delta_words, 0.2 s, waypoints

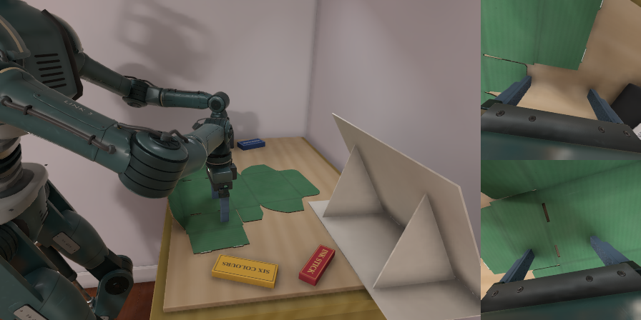R -56 430 712, 1 100 0, -27 0 96, 110. L -74 429 1046, -1 100 6, -28 -6 96, 109. Base. Camera 1237, 0 39 92, 100 0 0

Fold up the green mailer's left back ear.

R left 2 down 14 near 2 ccw 1 tipleft 1 open 1 L right 2 up 3 near 5 tipaway 0 open 1 B500500500
